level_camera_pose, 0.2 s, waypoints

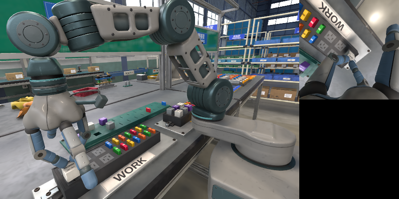R -201 219 282, 0 100 0, -68 0 -73, 4, tips 0 -12 158, 124 0 138, 0 11 158, -124 0 138. Base. Camera 326, -1 29 96, 100 4 0
R450555321500600500432500427004t500500500i500500500m500500500r500500500 B500500500

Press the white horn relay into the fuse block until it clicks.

R450556321499600499432498427000t500509497i497500502m500488495r503500503
